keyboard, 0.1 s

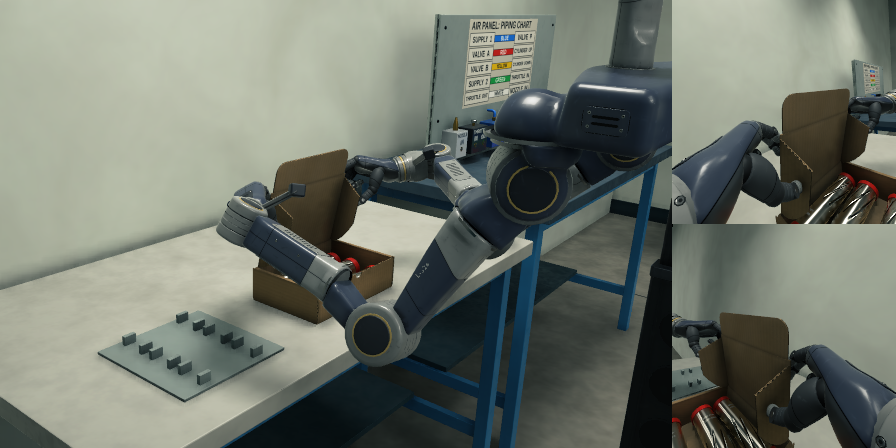R 33 422 1505, -60 65 -46, -79 -57 23, 46, tips 17 17 124, 23 77 125, 6 77 125, -10 40 66, -22 39 59. L -110 422 1323, 31 65 69, 41 57 -72, 47, tips 17 -16 125, 23 -78 126, 6 -78 125, -10 -40 66, -21 -39 59. Base. Camera 610, 1 31 95, 100 -4 0

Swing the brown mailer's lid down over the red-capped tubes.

R> d8 f6 s6 i2 q1 j3 x1 L> d8 f6 s6 i3 j3 x1
